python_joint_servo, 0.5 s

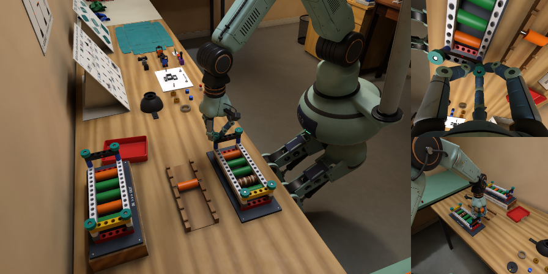R joints -17 22 100 -4 47 26, 454 147 104, 0 1 -100, 99 -11 0, 19, tips 0 -18 146, 14 9 146, -16 9 146. Torso joints 151. Base. Camera 647 838 683, -17 -75 -64, -97 25 -3
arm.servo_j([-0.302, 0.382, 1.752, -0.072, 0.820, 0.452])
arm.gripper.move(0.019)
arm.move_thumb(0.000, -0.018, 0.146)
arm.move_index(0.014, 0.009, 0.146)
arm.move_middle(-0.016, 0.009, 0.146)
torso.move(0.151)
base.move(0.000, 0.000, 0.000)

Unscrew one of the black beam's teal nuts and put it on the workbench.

arm.servo_j([-0.302, 0.383, 1.747, -0.076, 0.828, -0.695])
arm.gripper.move(0.004)
arm.move_thumb(0.000, -0.002, 0.138)
arm.move_index(-0.003, -0.005, 0.134)
arm.move_middle(0.003, -0.001, 0.135)
